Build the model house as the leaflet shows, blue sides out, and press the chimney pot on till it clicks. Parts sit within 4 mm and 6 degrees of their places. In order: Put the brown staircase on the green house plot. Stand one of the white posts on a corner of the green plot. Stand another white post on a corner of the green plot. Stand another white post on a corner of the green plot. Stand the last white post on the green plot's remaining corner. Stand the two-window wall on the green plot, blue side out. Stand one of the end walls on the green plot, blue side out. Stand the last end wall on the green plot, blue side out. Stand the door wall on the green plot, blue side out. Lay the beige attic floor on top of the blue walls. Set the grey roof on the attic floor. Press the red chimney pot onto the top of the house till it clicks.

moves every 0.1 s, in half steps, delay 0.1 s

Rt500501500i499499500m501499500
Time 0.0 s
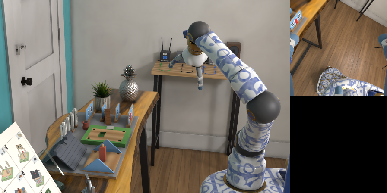C519 R550601619503570572599510487142t500418647i571541647m429541647e592601523

Rt500502500i495497501m505497501
Rt500521506i480489506m515492505
Rt500529507i480489505m515491504
Rt500529506i480489504m514492503
Rt500529502i480488502m509495501
Rt500529499i480488500m507496500
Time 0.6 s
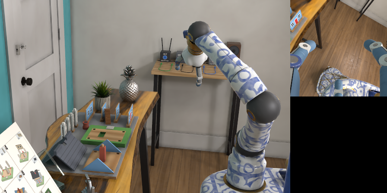C519 R550601619503570572599510487098t500448654i549528652m446531651e592601523

Rt500529497i480488499m506497499
Rt500523495i481489497m506497499
Rt500517494i482490496m505497499
Rt500509495i483490495m505497498
Ri488493496m505497498
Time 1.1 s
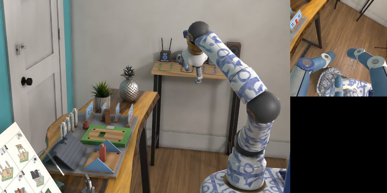C519 R550601619503570572599510487044t500486648i520512650m455526650e592601523

Rm505497498
Rm505497498
B502497500
B508488500
B516477499
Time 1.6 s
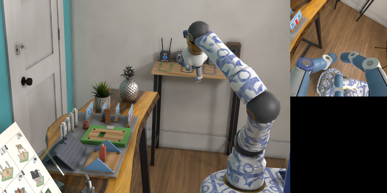C519 R549601620502570572599510487030t500488646i511506647m462522647e592601524

B523467499
B529459499
B532454499
B534451499
B534451499
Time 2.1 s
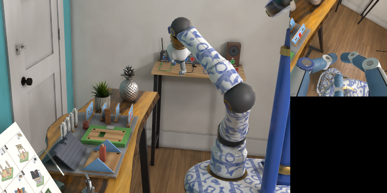C519 R534601641503570572599510486029t500488646i511506647m462522647e579601542

B532455499
B527461499
B521469499
B515479500
B507491500
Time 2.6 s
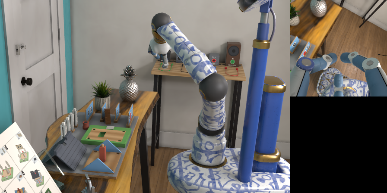C519 R519601664503570572598510486029t500488646i511506647m462522647e562601566

hold
hold
hold
hold
hold
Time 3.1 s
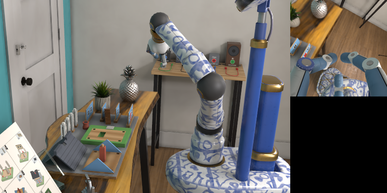C519 R519601664503570572598510486029t500488646i511506647m462522647e561601568

hold
R499498502
R499492504497494501500
R499482508494488504500
R499474515491484507500
R497466525489478511500e543456544
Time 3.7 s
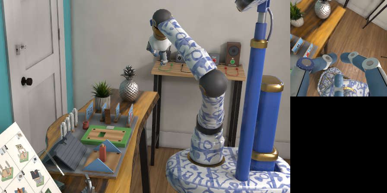C519 R518598665497572569599512492029t500488646i511506647m462522647e562599570

R495462535487472512500e554448561
R495462547485468511500e552442577
R490472560484466509500e549444591
R479494567484466503500e545448602
R468522563488468491500e535458601
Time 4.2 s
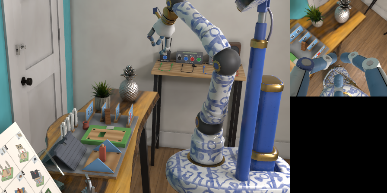C519 R516590677472580554596522517029t500488646i511506647m462522647e575585588

R453546551493470485500e524468595
R438562539497470480500e510476592
R427572528501468475500e493482587
R415580515504466474500e476486581
R408584501508464473500e462490571
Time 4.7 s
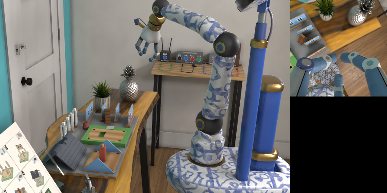C519 R500605689474587541589505545029t500488646i511506647m463522647e579576616

R402586487511462472500e449496562
R404584472512462473500e439500548
R408582461514462475500
R416576456515464478500
R427570451516466480500
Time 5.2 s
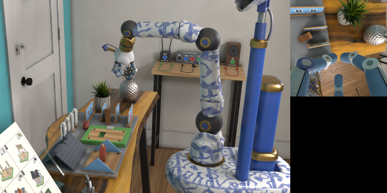C519 R474628683483589543566478571029t500488646i511506647m463522647e564575631

R436560450515468482500e448510497
R447550452512472485500e453510489
R459540457511478489500e464508488
R473528470509484493500e478506492
R486516482506490496500
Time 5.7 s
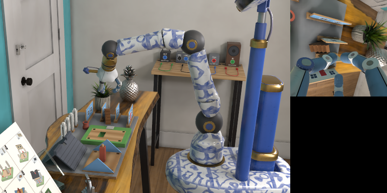C519 R459643672484585550542460581029t500488646i511506647m463522647e549577631

R495506492
hold
R500500500
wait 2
R502506501
R502516501504502501500
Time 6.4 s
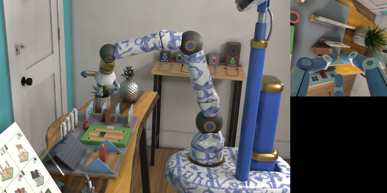C519 R458644670484584551539458582029t500488646i511506647m462522647e547578631

R503536499507506503500
R503558497512510502500
R504568495514512503500
R504566495514512503500
R503552497
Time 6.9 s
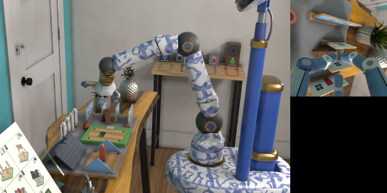C519 R459656670486579559545452575029t500488646i511506647m463522647e544579629

R500534500504502501500
R502518501
hold
hold
hold
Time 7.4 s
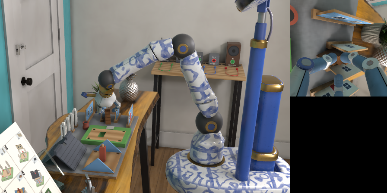C519 R459664670487576563549449571029t500488646i511506647m462522647e540581628

R497510501501502498500
R499524504
R499538504
R500544500
R501538498
